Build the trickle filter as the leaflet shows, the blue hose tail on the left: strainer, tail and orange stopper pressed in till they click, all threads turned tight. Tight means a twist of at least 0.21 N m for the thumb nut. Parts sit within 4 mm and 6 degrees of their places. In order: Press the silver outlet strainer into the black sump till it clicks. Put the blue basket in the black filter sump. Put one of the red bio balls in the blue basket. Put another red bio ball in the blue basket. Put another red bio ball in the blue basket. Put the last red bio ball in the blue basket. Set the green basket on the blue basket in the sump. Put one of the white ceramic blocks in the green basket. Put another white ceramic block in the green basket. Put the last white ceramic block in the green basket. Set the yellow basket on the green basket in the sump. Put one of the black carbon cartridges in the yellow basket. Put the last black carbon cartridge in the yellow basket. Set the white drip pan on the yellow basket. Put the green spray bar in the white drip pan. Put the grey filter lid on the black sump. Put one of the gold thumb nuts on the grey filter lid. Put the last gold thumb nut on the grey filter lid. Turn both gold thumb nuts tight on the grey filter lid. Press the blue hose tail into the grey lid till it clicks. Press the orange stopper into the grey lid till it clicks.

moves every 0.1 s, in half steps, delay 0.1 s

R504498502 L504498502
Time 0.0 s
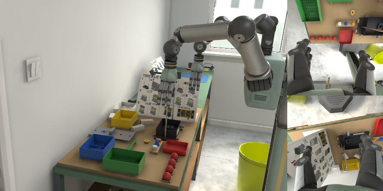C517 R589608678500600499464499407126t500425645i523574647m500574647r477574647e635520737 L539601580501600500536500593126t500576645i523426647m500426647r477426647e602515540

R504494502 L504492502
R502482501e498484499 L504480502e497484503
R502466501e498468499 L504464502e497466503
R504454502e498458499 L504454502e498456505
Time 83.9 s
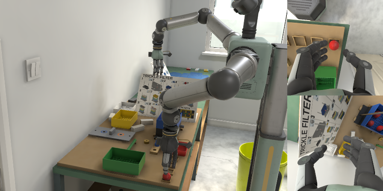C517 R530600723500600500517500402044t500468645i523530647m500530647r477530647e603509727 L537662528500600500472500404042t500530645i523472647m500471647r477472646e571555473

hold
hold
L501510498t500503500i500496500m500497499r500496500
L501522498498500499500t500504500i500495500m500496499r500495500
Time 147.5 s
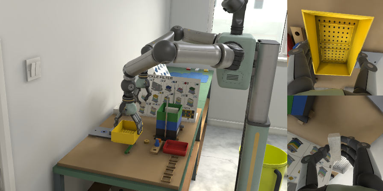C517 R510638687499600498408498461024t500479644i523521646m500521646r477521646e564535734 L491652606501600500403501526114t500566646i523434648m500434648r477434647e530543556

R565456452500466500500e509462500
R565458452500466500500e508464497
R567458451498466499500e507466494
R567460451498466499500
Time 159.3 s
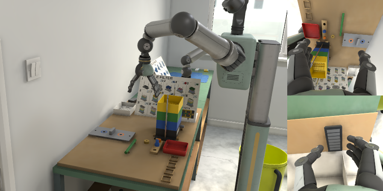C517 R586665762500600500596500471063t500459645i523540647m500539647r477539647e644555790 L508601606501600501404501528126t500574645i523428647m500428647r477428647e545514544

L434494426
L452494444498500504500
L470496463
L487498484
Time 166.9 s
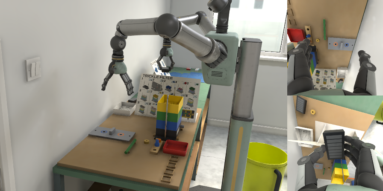C517 R547600755499600498600502503045t500468645i523531646m500530647r477530647e610514797 L476600607500600500404500529126t500575645i523428647m500428647r477428647e531516559

R485496389494464504500e434474462
R486500391494464504500e432484461
R487498390494464504500e427488457
R487500390496464505500e426488450
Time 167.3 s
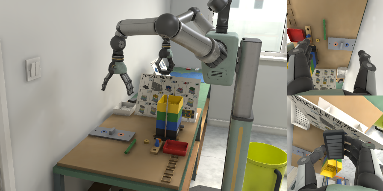C517 R543599728498600494594504533045t500468645i523531646m500530647r477530647e593507787 L476600607500600500404500529126t500575645i523428647m500428647r477428647e531516559

R485500389496464505500e426486444
R486500391494464504500e431486437
R488500392494466504500
R493506390495466507500
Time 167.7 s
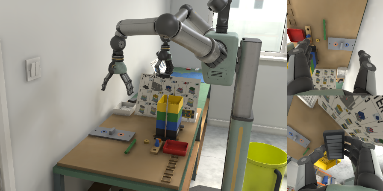C517 R540600703497599490582508557045t500468645i523531646m500530647r477530647e577503773 L476600607500600500404500529126t500575645i523428647m500428647r477428647e531516559

R497510392495464507500
R504516395495464507500e443500425
R511522396495466507500t500516496i500491498e447502420
R519530397497466507500
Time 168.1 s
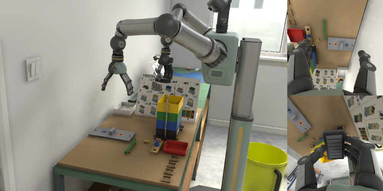C517 R540603682496599487566512574045t500468645i523531646m500530647r477530647e567503760 L476600607500600500404500529126t500575645i523428647m500428647r477428647e531516559

R522532400497466507500
R523534401497466507500
R523538401497466507500
R521544407495468507500e467526409
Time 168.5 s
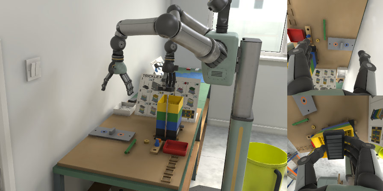C517 R545612657495599484541517590045t500468645i523531646m500530647r477530647e555507735 L476600607500600500404500529126t500575645i523428647m500428647r477428647e531516559

R519548421495474507500
R514546454498484505500
R508540486499494502500
R504522502
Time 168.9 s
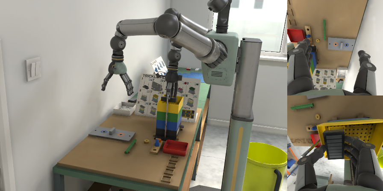C517 R547621645494598482529519594045t500468645i523531646m500530647r477530647e551511724 L476600607500600500404500529126t500575645i523428647m500428647r477428647e531516559

hold
hold
R502498501
R502500501 Lt500498501i500501500m500501500r500501500
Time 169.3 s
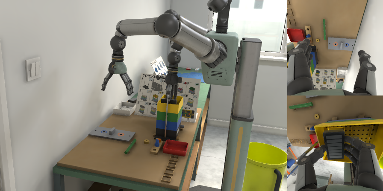C517 R547623645494598482529519594045t500468645i523531646m500530647r477530647e550513723 L476600607500600500404500529126t500575645i523428647m500428647r477428647e531516559

R505508502 Lt500494501i500504500m500504500r500505500
R510516502502498501500 Lt500491501i500508500m500507500r500508500
R508522501 Lt500489500i500510500m500510500r500510500
R504526500 Lt500490499i500510499m500510499r500511499
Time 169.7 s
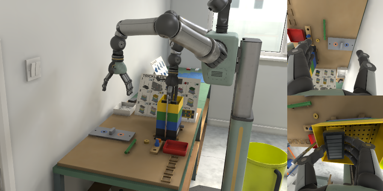C517 R548626645494598483528518594045t500468645i523531646m500530647r477530647e549514722 L476600607500600500404500529117t500568646i523434647m500433647r477434647e531516559

R503524499 Lt500493499i500510499m500510499r500511499
R502516501 Lt500494499i500510499m500510499r500511499
R504508502500500500500 Lt500495500i500510500m500510500r500510500
Lt500494500i500511500m500511500r500511500
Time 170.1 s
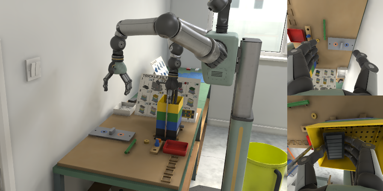C517 R548631645494598483528518594045t500468645i523531646m500530647r477530647e547518720 L476600607500600500404500529094t500559645i523447646m500447646r477449646e531516559

Lt500492499i500512500m500511500r500511500
Lt500491500i500512500m500512500r500512500
Lt500490500i500512500m500512500r500512500
Lt500491500i500512500m500512500r500512500
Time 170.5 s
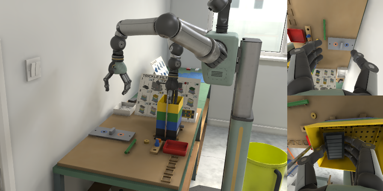C517 R548631645494598483528518594045t500468645i523531646m500530647r477530647e547518720 L476600607500600500404500529075t500552645i523459646m500459647r477460646e531516559

R501498503 L503498503t500490500i500512500m500512500r500512500
R502498505 Lt500490500i500512500m500512500r500512500
L505498504t500490500i500505500m500506500r500504500
Lt500489500i500505500m500505500r500504500
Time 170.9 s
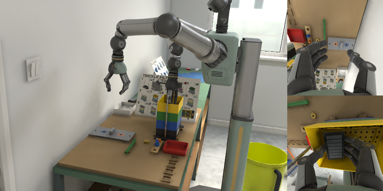C517 R548631646494598483528518594045t500468645i523531646m500530647r477530647e547518721 L476600607500600500404500529049t500540645i523474647m500473647r477474646e531516559

R502498501 Lt500489500i500503500m500504500r500503500
Lt500488500
Lt500495499i500503500m500503500
Lt500483495i500510498m500510498r500510498
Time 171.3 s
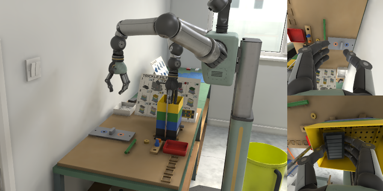C517 R548631645494598483528518594045t500468645i523531646m500530647r477530647e547518720 L476600607500600500404500529034t500529645i523477647m500477647r477477646e531516559

Lt500498500i500501500m500501500r500500501
Rt500508498i500495499m500495499r500495499 Lt500497500i500501500m500501500r500501500
Rt500499500i500499500m500499500r500499500 Lt500502502i500496501m500495501r500496501
Ri500501500m500501500r500501500 Lt500501501
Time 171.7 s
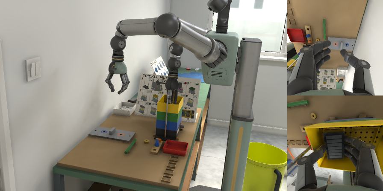C517 R548631645494598483528518594046t500467645i523531646m500530647r477530647e547518720 L476600607500600500404500529027t500524644i523479646m500480646r477479646e531516559

Lr500498500
Rt500501500i500502500m500502500r500502500 Lm500499500
Rt500499500 Li500499500
Rt500497500i500503500m500504500r500503500
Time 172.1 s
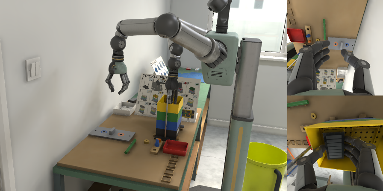C517 R548631645494598483528518594049t500466645i523532647m500532647r477532647e547518720 L476600607500600500404500529030t500525645i523478647m500477647r477477646e531516559

Rm500503500
Ri500502500m500502500
Rt500498500
R504490502
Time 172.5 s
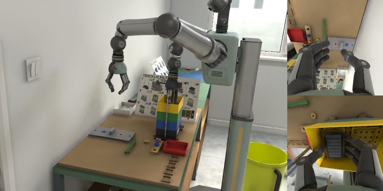C517 R548631646494598483528518594054t500464645i523534646m500535647r477534647e547518720 L476600607500600500404500529030t500525645i523477647m500477647r477477646e531516559

R504476502
R498456514501504498500r500501500
R488440536501510498500t500501500
R478436560501516498500 L503496503
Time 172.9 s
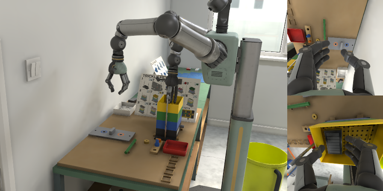C517 R547622649495598483531518593055t500463645i523535646m500535647r477535647e550513726 L476600607500600500404500529030t500525645i523477647m500477647r477477646e531516559

R467446575502522496500e528466576
R457466584501528494500e526482575
R450488585501530494500
R443506586502532495500
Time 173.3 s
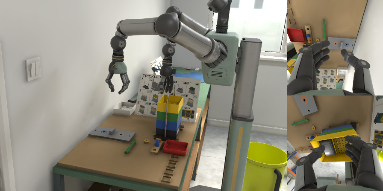C517 R537614666495599485549516586054t500463645i523535646m500535647r477535647e556508743 L476600608500600500404500529030t500525645i523477647m500477647r477477646e531516559

R439518585502534495500
R438526582502534495500
R438526582502534495500
R441526581502532495500e502522529
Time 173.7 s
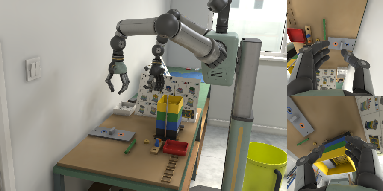C517 R525619682496599487568512573054t500463645i523535646m500535647r477535647e557512752 L476600607500600500404500529030t500525645i523477647m500477647r477477646e531516559

R441526581502532496500
R439528580503532497500
R438528582503534497500
R439526580503532497500
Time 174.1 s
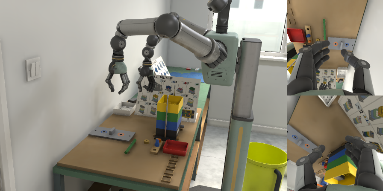C517 R511625700497599490584508554054t500463645i523535646m500535647r477535647e557517758 L476600607500600500404500529030t500525645i523477647m500477647r477477646e531516559

R441526581503532497500
R440526578503532497500
R439528580503534497500
R440528583503534499500
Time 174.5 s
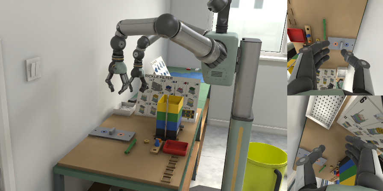C517 R495632719498600492596504529054t500463645i523535646m500535647r477535647e555526761 L476600607500600500404500529030t500525645i523477647m500477647r477477646e531516559

R444526583503532499500
R455528589503532497500e486548498
R466530592503534497500e489552504
R481532599503534499500e497556516
